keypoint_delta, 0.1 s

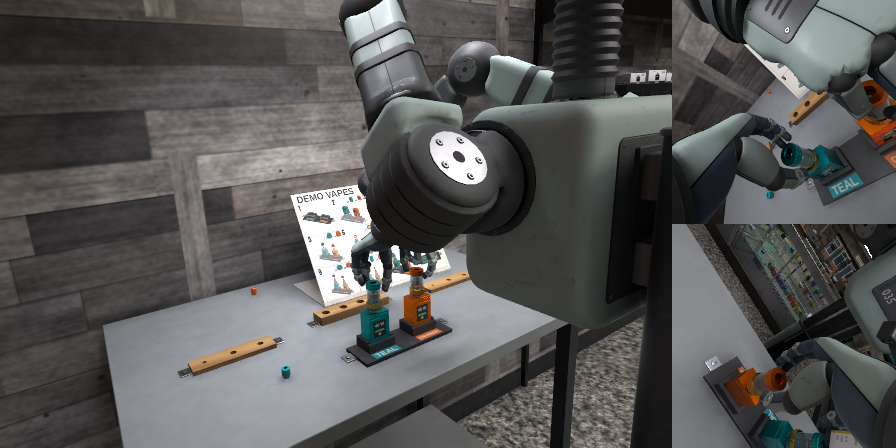R 145 310 833, -1 100 -1, 67 0 -74, 40, tips 13 13 105, 20 65 105, 6 66 105, -9 34 55. L 53 309 773, 0 100 0, 67 0 -75, 40, tips 13 -13 104, 20 -66 105, 6 -66 105, -8 -34 56. Base. Camera 451, -2 24 97, 100 7 0

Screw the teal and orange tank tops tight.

R500499500507501492493501506t500505500i500495500m500495500r500500499 L499500500495499507507499493t500495500i500505500m500505499r500500499 B500500500
